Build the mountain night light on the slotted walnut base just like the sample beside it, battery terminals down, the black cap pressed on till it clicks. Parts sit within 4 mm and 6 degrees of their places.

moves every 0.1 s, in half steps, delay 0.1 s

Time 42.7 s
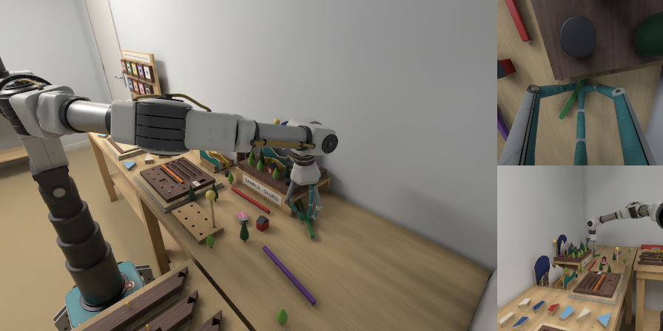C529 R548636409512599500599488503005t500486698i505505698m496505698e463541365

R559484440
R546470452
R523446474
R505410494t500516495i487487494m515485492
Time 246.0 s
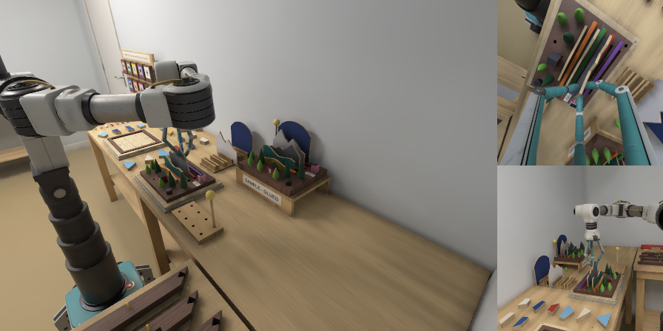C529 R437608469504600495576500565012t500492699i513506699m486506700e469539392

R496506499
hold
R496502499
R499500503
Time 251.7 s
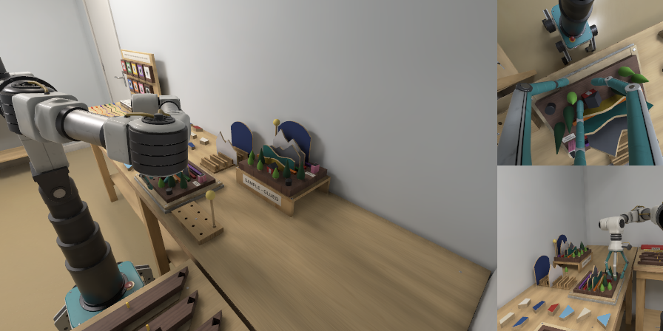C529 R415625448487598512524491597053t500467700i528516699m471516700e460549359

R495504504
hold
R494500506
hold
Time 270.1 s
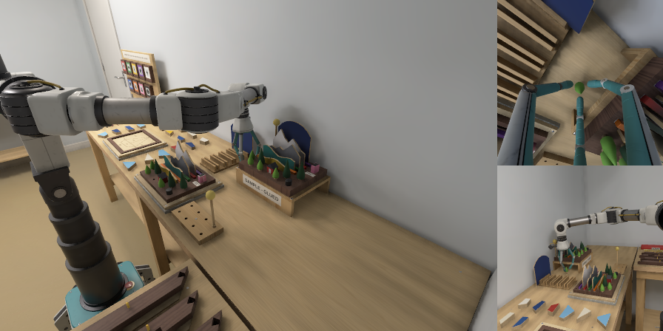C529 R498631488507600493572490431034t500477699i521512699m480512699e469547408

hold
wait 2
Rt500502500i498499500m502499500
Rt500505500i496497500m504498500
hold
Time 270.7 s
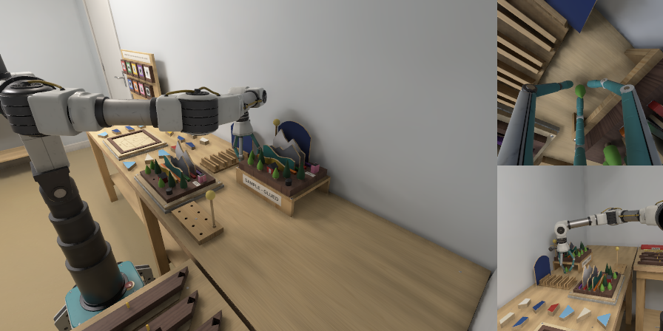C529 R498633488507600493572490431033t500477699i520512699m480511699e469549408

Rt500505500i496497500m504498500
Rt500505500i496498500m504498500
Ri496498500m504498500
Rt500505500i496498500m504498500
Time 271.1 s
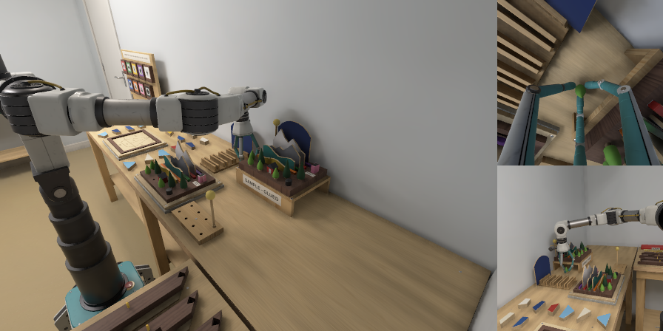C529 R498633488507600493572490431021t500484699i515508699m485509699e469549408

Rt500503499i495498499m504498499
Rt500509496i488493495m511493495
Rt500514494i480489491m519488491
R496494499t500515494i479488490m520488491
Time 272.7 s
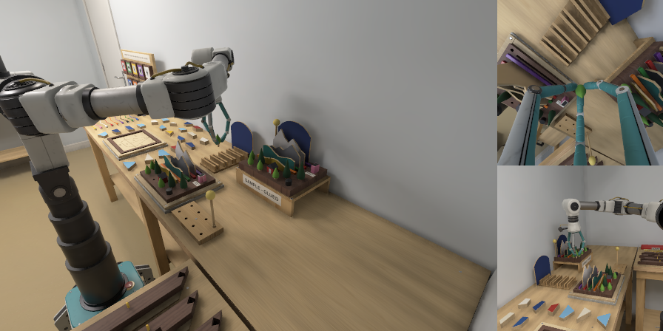C529 R468598479509599495581489442016t500487698i513507699m487508699e469533395

R350496457498480501500
R350514457498480501500e501500496
R352532456499482503500
R357548457499482503500i479489492m519488492
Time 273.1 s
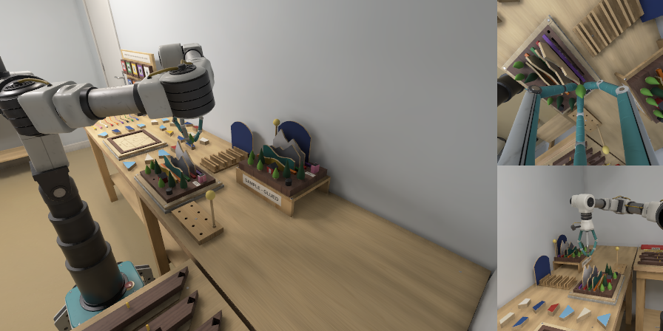C529 R443595472510599495587489452016t500487698i513507699m487508699e469532394

R362564460499482503500
R371576463498484501500
R387584468501486502500
R407584472501488502500e499540544
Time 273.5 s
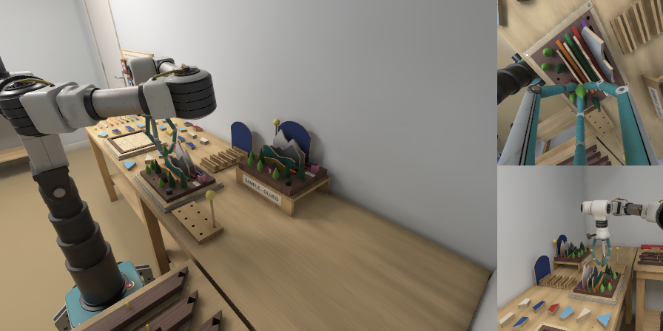C529 R420605464510599496592489462016t500487698i513507699m487508699e469535400

R438576482501492502500
R465564490
R486542496
hold
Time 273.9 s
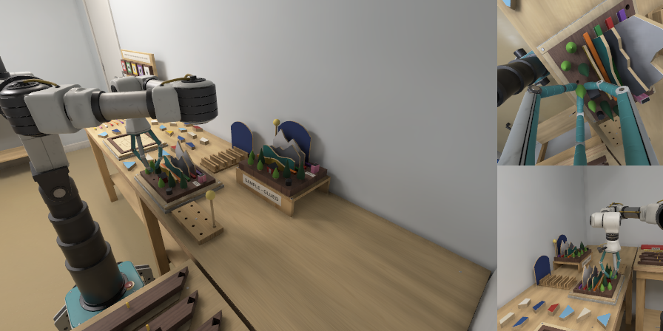C529 R408619461510599497594489467016t500487698i513507699m487508699e469542408

hold
hold
hold
hold
Rt500513496i479489491
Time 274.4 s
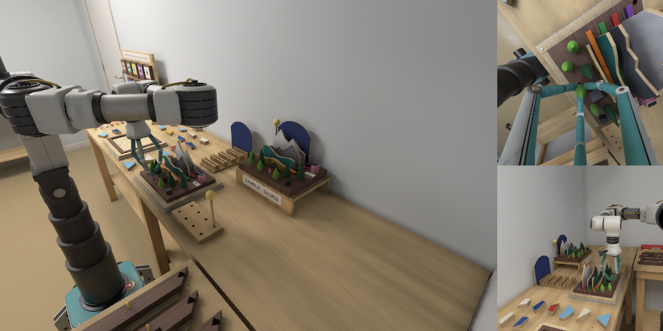C529 R408622460510599497594490467016t500487698i513507699m487508699e469543408

R496498501
hold
hold
R496500501
R496504501
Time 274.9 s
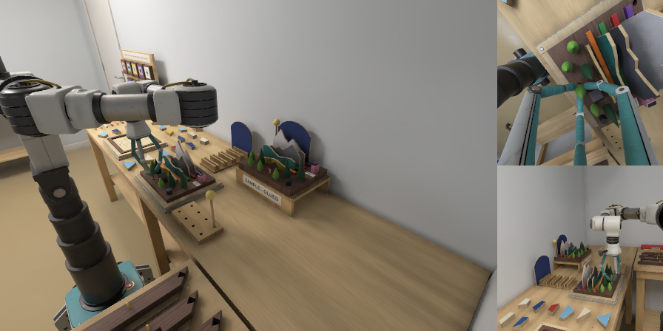C529 R408622461510599497594490467016t500487698i513507699m487508699e469543408

R498508501501498497500
R498510501
R498510501
R496510499500500500500
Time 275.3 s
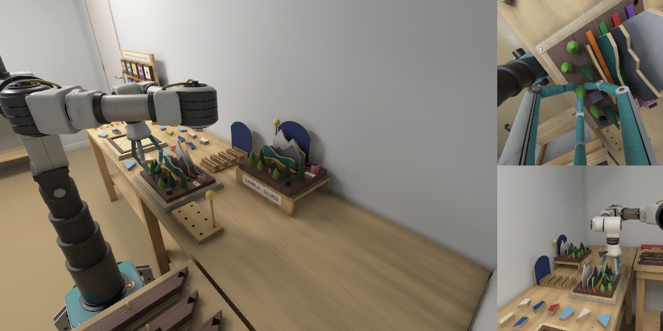C529 R408623461510599497594489467016t500487698i513507699m487508699e469544408

R496510499
R496510499
R498510501
R498512501
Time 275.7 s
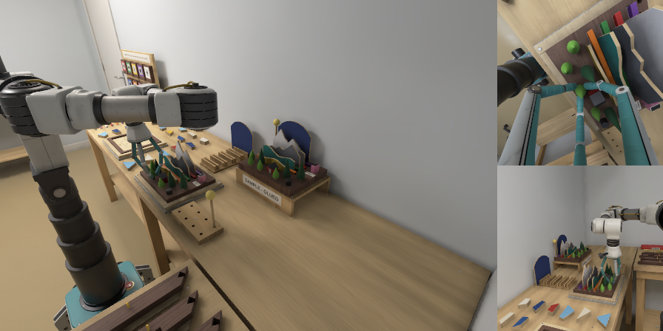C529 R408625461510599497594489467016t500487698i513507699m487508699e469545408

R498510501
R496508501
R496504501
hold
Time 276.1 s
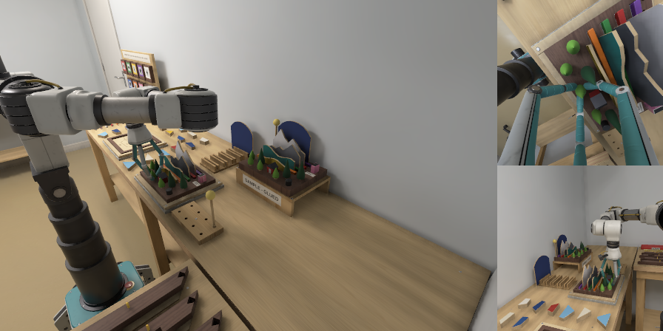C529 R408627461510599497594489467016t500487698i513507699m487508699e469547408

R498498501
Ri480488491m520488491
hold
hold
hold
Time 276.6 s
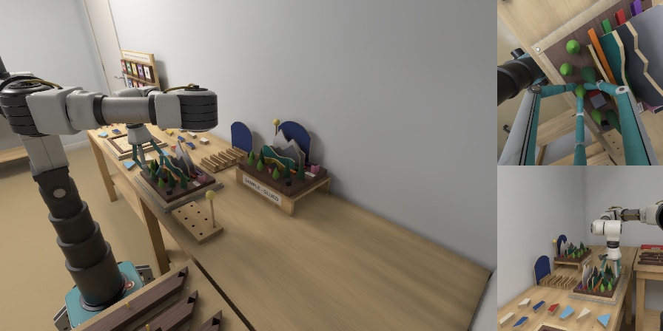C529 R408627461510599497594489467016t500487698i513507699m487508699e469547408

hold
Rt500509497i486492494m514492494
Rt500503500i496498499m504498499
Rt500499500i501500500m499500500
Rt500499500i501501500m499500500
Rt500498500i501501500m499501500
Rt500498500i502501500m498501500
Rt500497500m498501500
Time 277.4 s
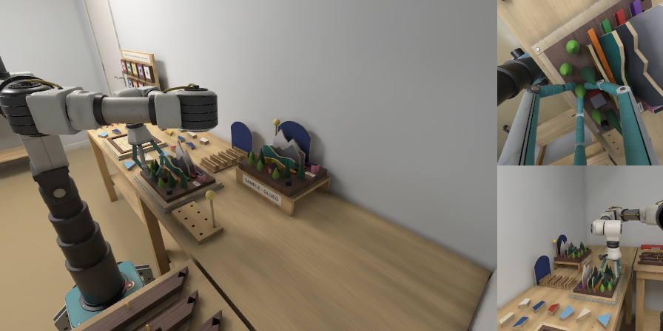C529 R408627461510599497594489467020t500484699i515508699m485509699e469547408

R496498499i502501500
Rt500498500i502501500
Rt500498500m499501500
Ri501501500
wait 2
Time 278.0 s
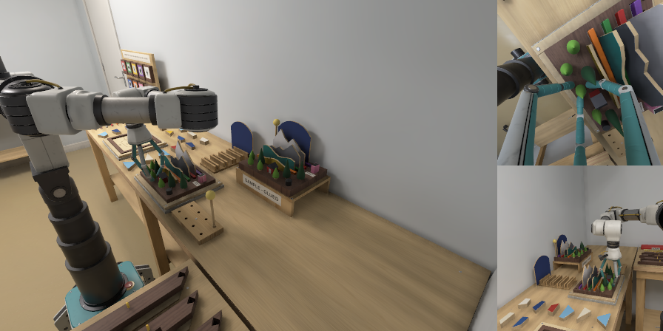C529 R408627461510599497594489467028t500480699i518510699m482511699e469547408

hold
R498474501
R501448502
R509412510500496500500
R521390521500492500500
R544378539500482500500
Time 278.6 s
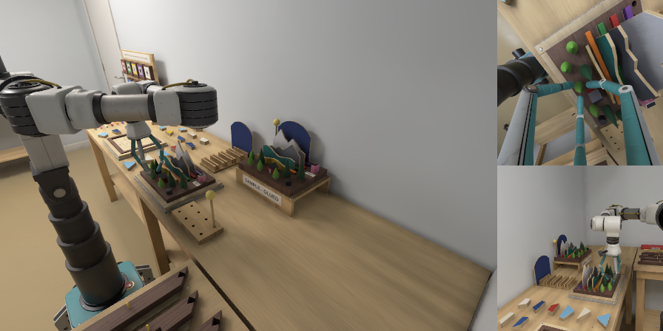C529 R408620461510599497594489468028t500480699i518510699m482511699e469543408

R565380555500476500500
R585392572500468500500e496450474
R599406582500464500500
R608424590500460500500
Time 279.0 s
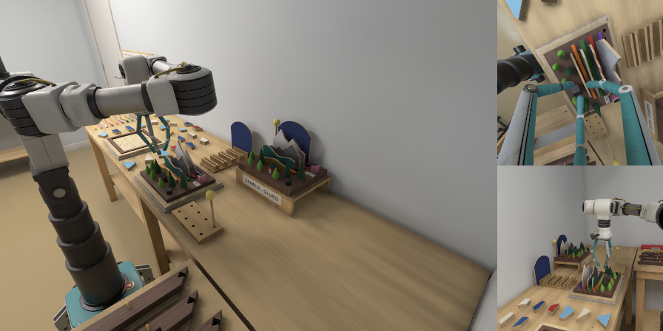C529 R418600469510599499597490479028t500480699i518510699m482511699e469533404

R613438592500458500500
R619456597501456497500
R622472600501454497500e498498528
R624486600501454496500e497498537
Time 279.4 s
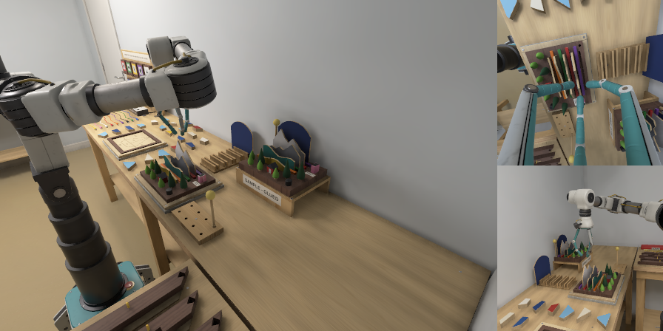C529 R437589485509600501600491503028t500480699i518510699m482511699e468530406

R624496601503454495500e496500541
R624500601503454495500
R624504601503454495500
R624506601503454495500
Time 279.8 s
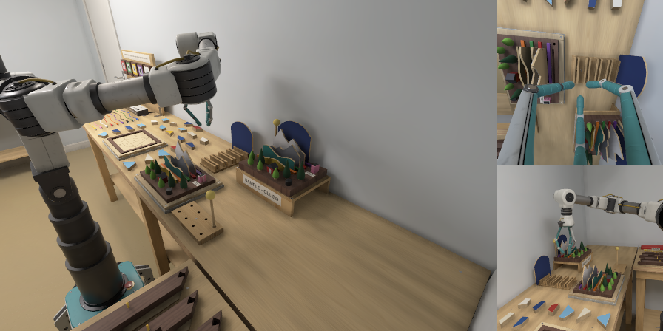C529 R459588502509599504595490529028t500480699i518510699m482511699e468529414

R624508600503454495500
R615508594503456495500
R602510585502460493500
R577516566502470493500
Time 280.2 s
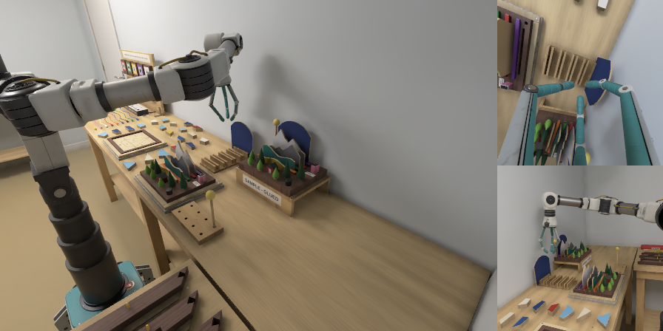C529 R480589520509599507584489553028t500480699i518510699m482511699e465531427

R552522545503480495500
R526518523
R509510510501494497500
R499502503501498497500
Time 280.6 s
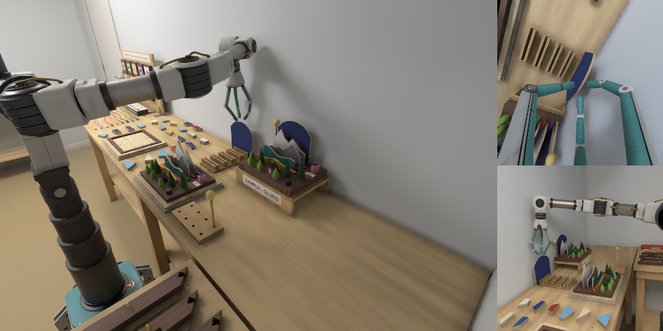C529 R492592529509599509576487564028t500480699i518510699m482511699e462532437

hold
hold
hold
Rt500505500i503502500m496502500
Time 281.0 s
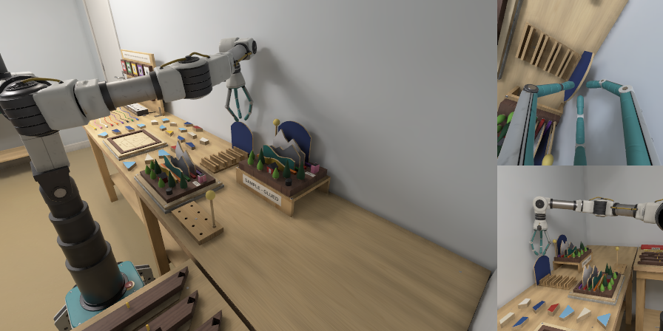C529 R492593529510599509575486565028t500480699i518510699m482511699e462532436

hold
hold
hold
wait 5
R496510501
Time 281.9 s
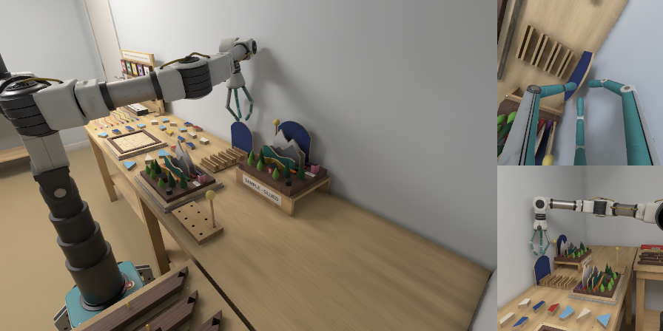C529 R492593529510599509575486565030t500485699i521512699m479513699e462532436

R496524501
R496536501
R498536501
R498522501
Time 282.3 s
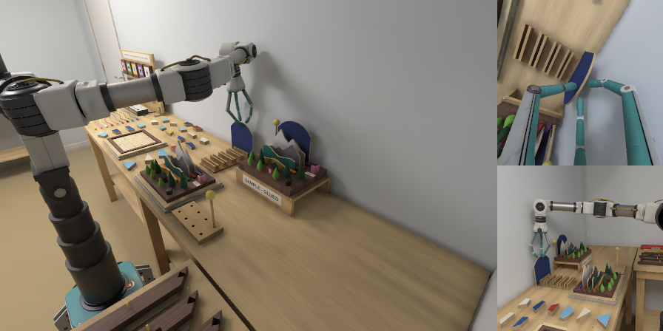C529 R492597529510599509575486565030t500485699i521512699m479513699e462534436

R497510499
hold
hold
hold
Rt500504501i495497500m505497501
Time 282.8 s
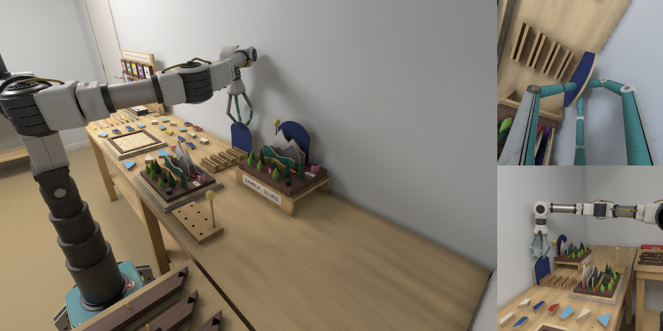C529 R492600529510599509575486565030t500485699i521512699m479513699e462536436

Rt500506500
Rt500507499i494497500m505497500
Rt500509498i496498500m505497500
Rt500508498
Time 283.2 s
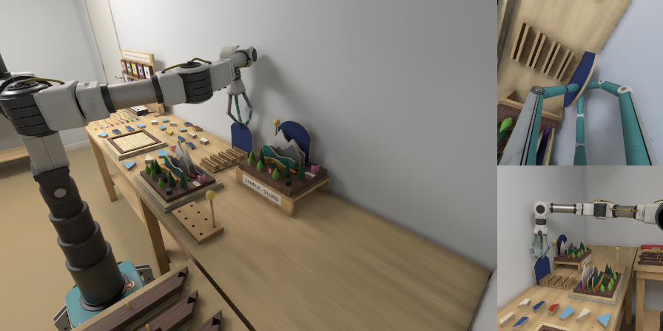C529 R492600529510599509575486565017t500491699i515509699m484510700e462536436

Rt500508498i498498500
Rt500509497i497495499m504496498
Ri495493499m505493498
Ri495491498m505491497
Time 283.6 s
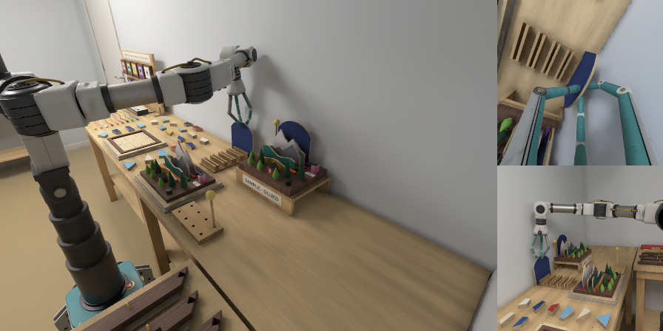C529 R492600529510599509575486565014t500495698i514510700m486510700e462536436

Ri495489498m505490497
Ri496488497m505489497
hold
hold
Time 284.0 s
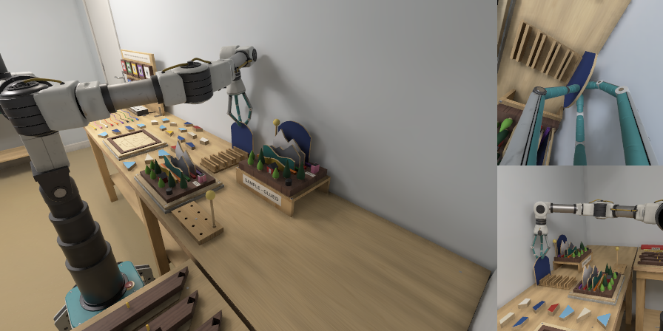C529 R492600529510599509575486565012t500493699i514507700m486508700e462536436

R496476501
R493454498
R479430486498500501500
R456420468
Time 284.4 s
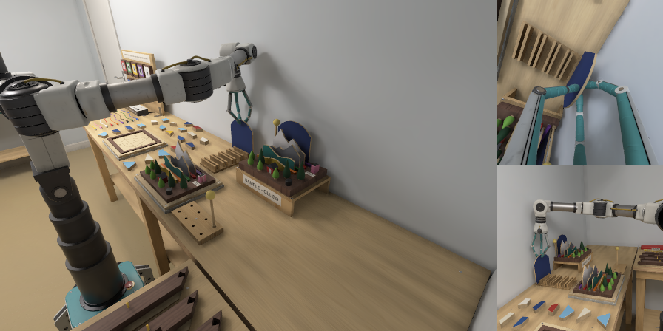C529 R492596529510599509575486565012t500493699i514507700m486507700e462534436

R430426442497500503500
R409440424495500506500
R394458410494500508500
R386472406492500509500
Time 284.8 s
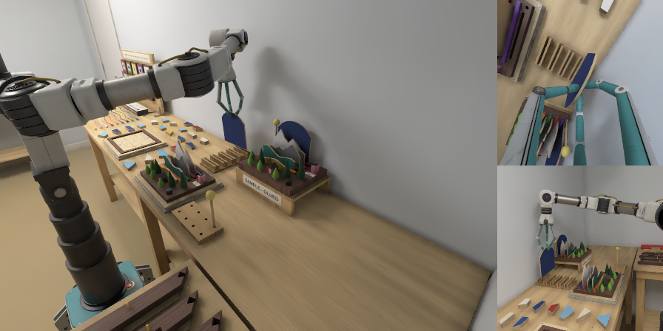C529 R480584519509599508575488565012t500493699i514506700m486507700e464529428

R384484404492500509500
R382492405492500509500e513500427
R382500405492500509500
R384506404492500509500
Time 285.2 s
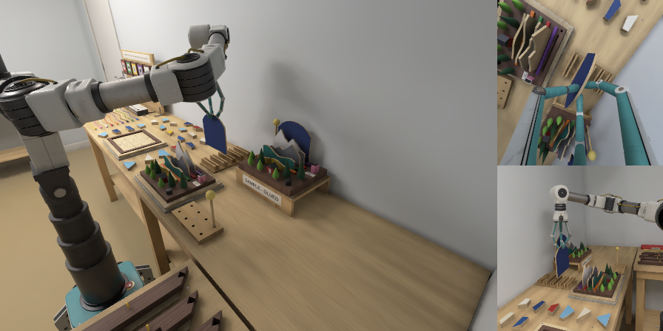C529 R462582503505600504576493565012t500493699i514506700m486507700e467529415

R393510412
R405514423494500506500
R431522446495500506500
R456530466
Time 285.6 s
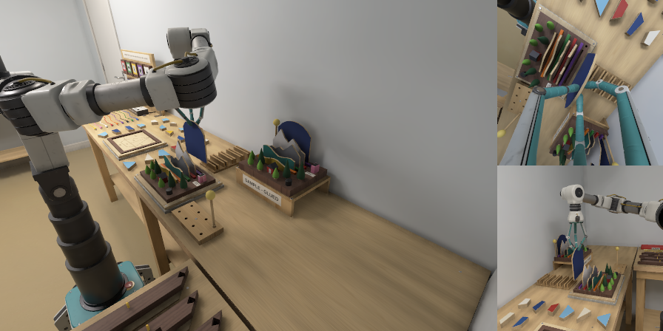C529 R444584488502600502576498565012t500493699i514506700m486507700e468530405

R479526486
hold
hold
R496498501498500501500
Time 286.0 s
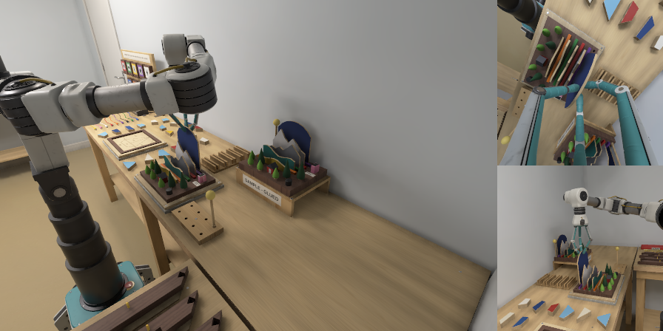C529 R441588485500600501576499565012t500493699i514506700m486507700e469532403

hold
hold
hold
R496496499
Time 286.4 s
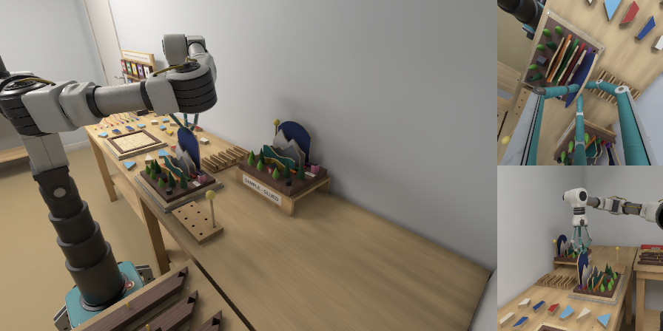C529 R441588485500600500576500565012t500493699i514506700m486507700e469532403

hold
hold
R506498498506504505500
R515498495511506507500
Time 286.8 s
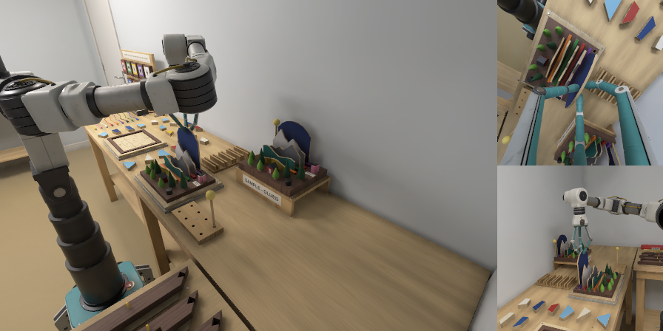C529 R440588485500600500576500565012t500493699i514506700m486507700e469532403

R520500490514506510500
R515500487511504509500
R507502489508502506500
R501504496
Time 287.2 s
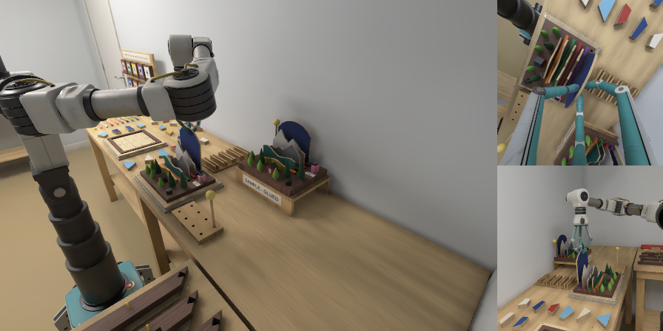C529 R443589484494600507578500563012t500493699i514506700m486507700e469535396

hold
hold
hold
R496498501
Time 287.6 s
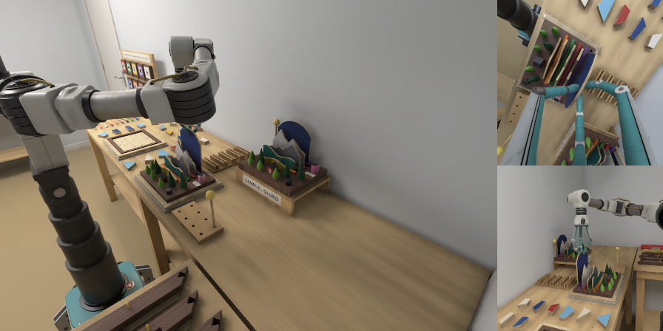C529 R444589484494599508578500563012t500493699i514506700m486507700e469536394

hold
hold
hold
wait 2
R496500499
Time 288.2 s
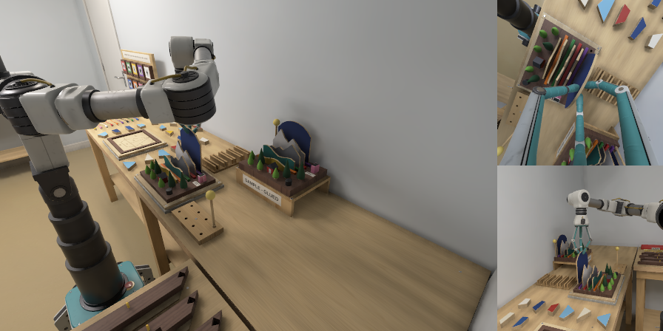C529 R444589484494599508578500563012t500493699i514506700m486507700e469536394

R496502499
R496506499501500502500
R496506501
hold
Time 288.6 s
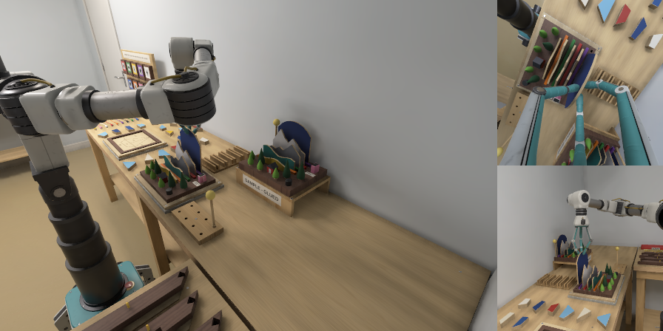C529 R443590484493599508578500563012t500493699i514506700m486507700e469536394

R499502503
R496500501
R495502497
R494502495499500498500
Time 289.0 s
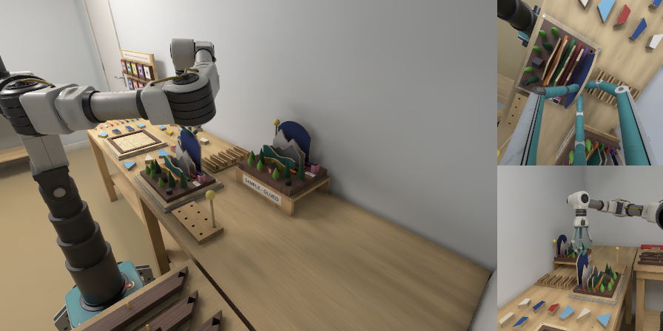C529 R443591484493599508578500563012t500493699i514506700m487507700e469537394

R497502497497500497500
R497504503494500495500
R494506508492500494500
R491508511492500494500
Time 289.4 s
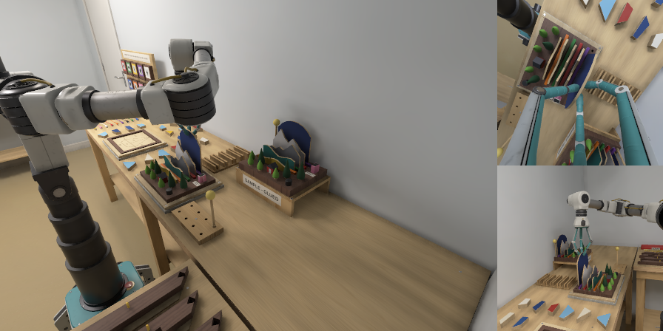C529 R443591484494600507578500563012t500492699i514506700m487507699e469536395

R499496498503500501500
R502494493
hold
hold
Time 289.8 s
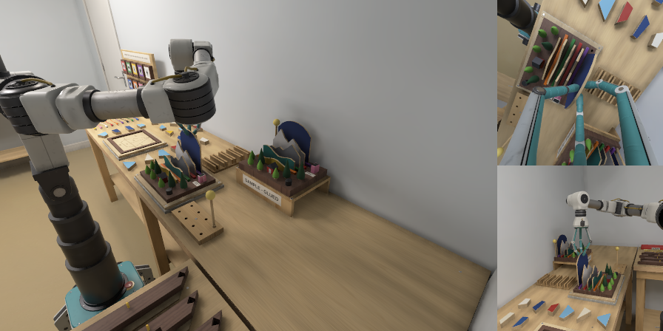C529 R443591484494600507578500563012t500492699i514506700m487507699e469536395

hold
hold
R496492501
R496486499
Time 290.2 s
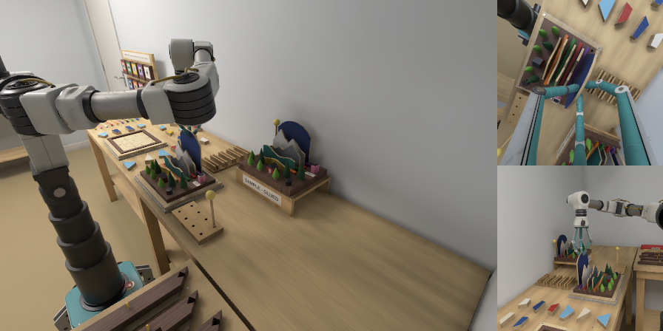C529 R443591484494600507578500563012t500492699i514506700m487507699e469537395

hold
hold
hold
R496496501
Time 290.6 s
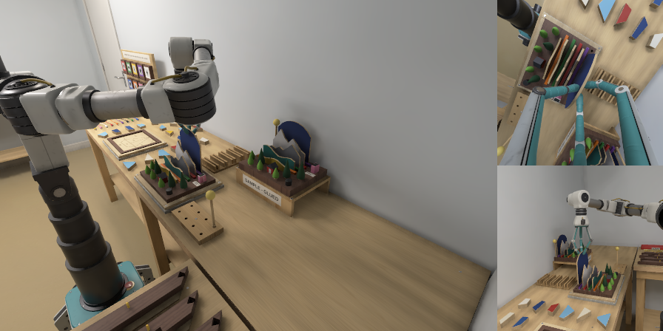C529 R443590484494600507578500563012t500492699i514506700m487507700e469536395

hold
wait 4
R497496499
R499496498503500501500
hold
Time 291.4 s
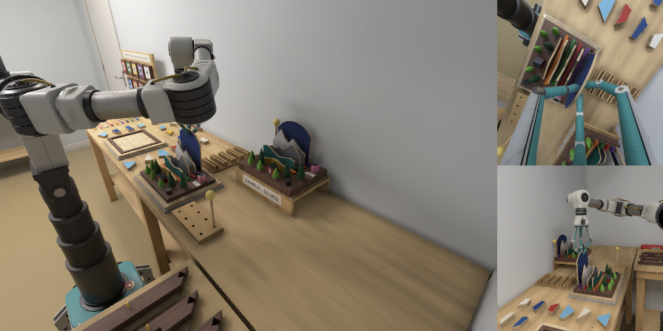C529 R443590484494600507578500563012t500492699i514506700m487507700e469536395

hold
hold
hold
hold
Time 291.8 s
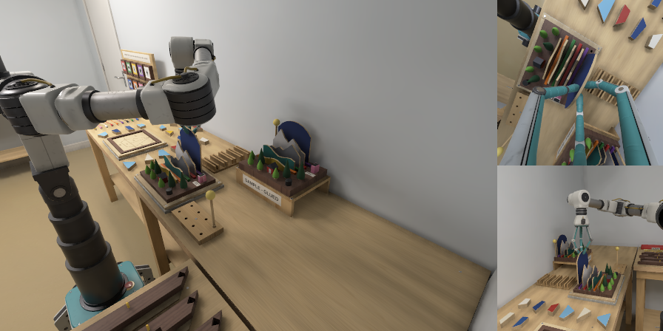C529 R444590483494599508578500563012t500492699i514506700m487507700e469536394

hold
hold
hold
hold
